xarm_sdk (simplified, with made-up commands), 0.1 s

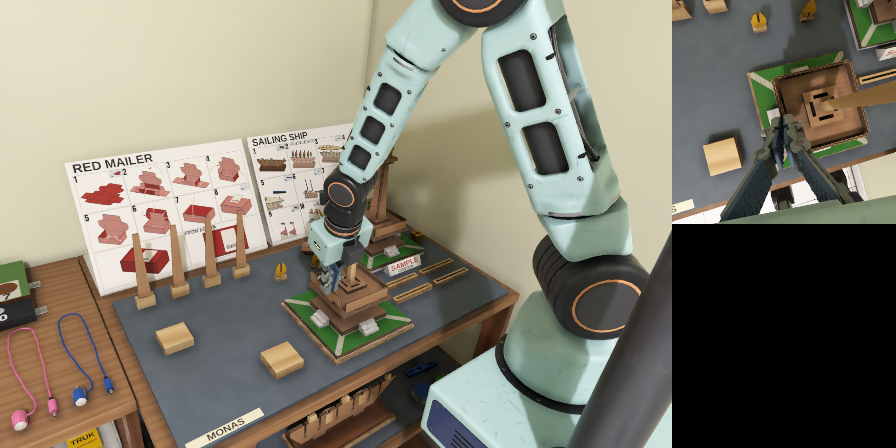R 443 65 133, 31 -16 -94, -1 -99 16, 3. Base. Camera -141 525 674, 69 -55 -48, -59 -81 8
arm.set_servo_cartesian([443.3, 65.1, 133.3, 170.3, -18.1, 2.4])
arm.set_gripper_position(16)
base.move(0.0, 0.0, 0.0)

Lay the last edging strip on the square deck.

arm.set_servo_cartesian([442.8, 62.5, 129.8, 169.9, -18.3, 2.6])
arm.set_gripper_position(0)
base.move(0.0, 0.1, 0.0)
